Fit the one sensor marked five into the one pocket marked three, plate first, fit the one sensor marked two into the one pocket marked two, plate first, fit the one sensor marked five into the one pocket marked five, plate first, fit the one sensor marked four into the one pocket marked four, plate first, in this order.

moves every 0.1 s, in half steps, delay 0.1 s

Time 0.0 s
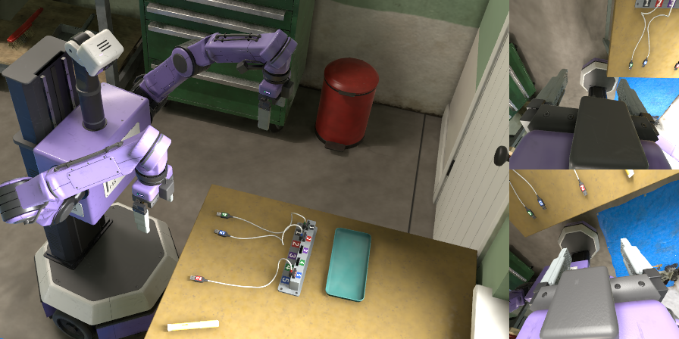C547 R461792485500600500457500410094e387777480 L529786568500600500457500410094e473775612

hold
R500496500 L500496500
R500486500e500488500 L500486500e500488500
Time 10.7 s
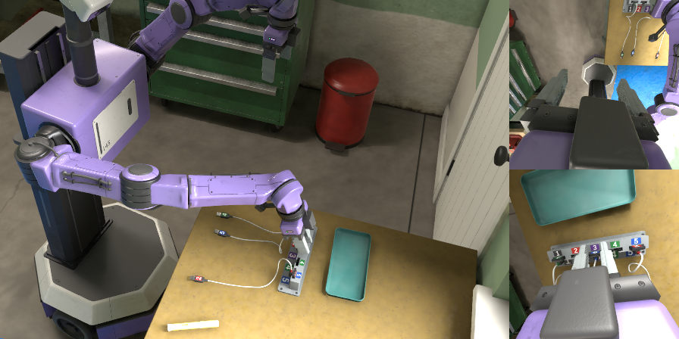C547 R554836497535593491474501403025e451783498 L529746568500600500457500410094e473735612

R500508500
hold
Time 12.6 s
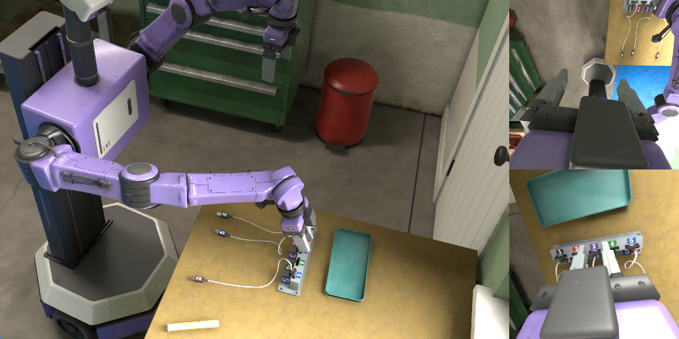C547 R554828495535593492474501403030e450780496 L529746568500600500457500410094e473735612

R473494411499500499500
R476518416
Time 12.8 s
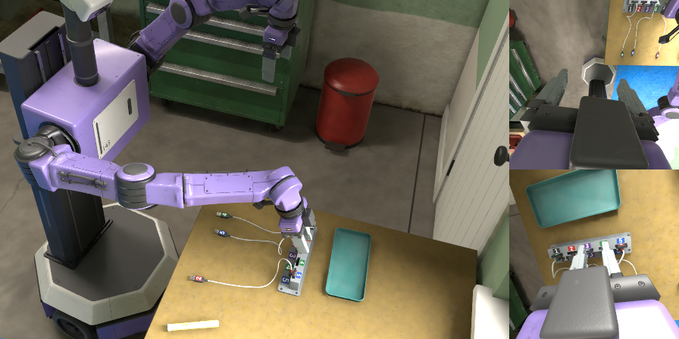C547 R552826488536593491474501403030e447779492 L529746568500600500457500410094e473735612

R483534441499500499500e480518460
R490542466
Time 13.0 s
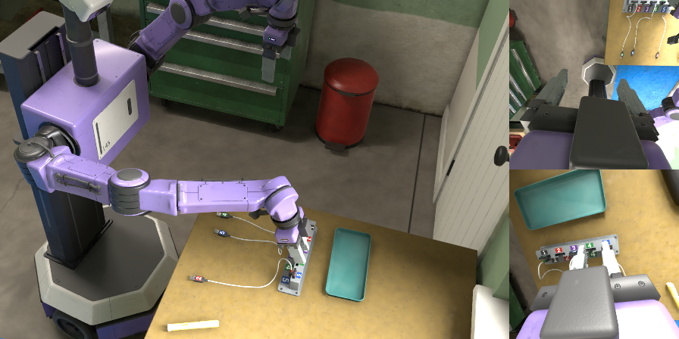C547 R549827481536593491474501403030e446780488 L529746568500600500457500410094e473735612

R495534487
R498520496
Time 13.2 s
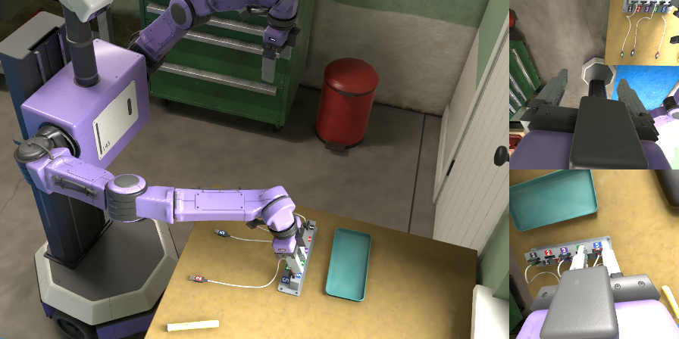C547 R549830478536593491474500403030e445781487 L529746568500600500457500410094e473736612

hold
R500502500
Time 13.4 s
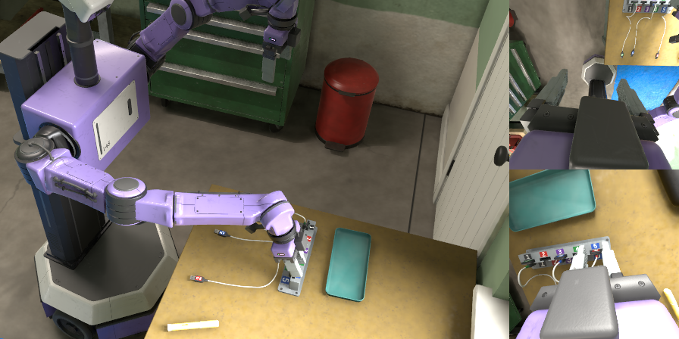C547 R549833478536593491474500403030e445782486 L529746568500600500457500410094e473736612

hold
hold
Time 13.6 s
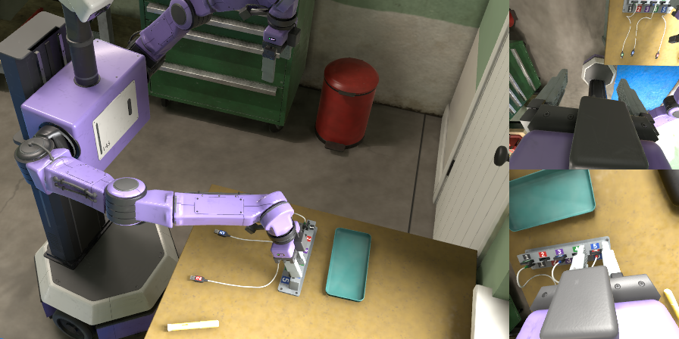C547 R549833478536593490474500403030e445782486 L529746568500600500457500410094e473736612

hold
R500502500500502500500
R499504499
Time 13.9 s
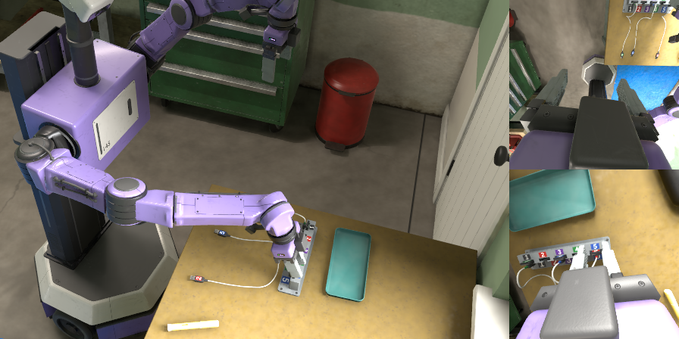C547 R549833478536593490474500403030e445782486 L529746568500600500457500410094e473736612

R499512499
R499516499
